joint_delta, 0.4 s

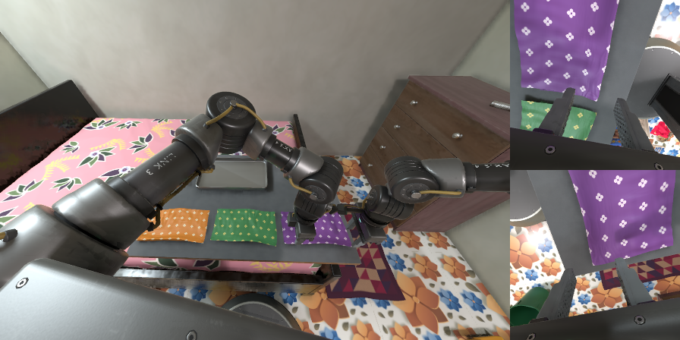R joints 99 36 -123 122 -62 -8 72, 426 -258 824, 0 1 -100, 99 17 0, 50. L joints 94 -14 -111 95 -68 2 119, 394 -73 824, 0 0 -100, -99 -17 0, 50. Torso joints 699. Base. Head 12 47. Camera 128 17 1395, 67 14 -73, 21 -98 0

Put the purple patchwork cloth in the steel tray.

R430488490442531457439500 L440500458463525456478500 B500500500
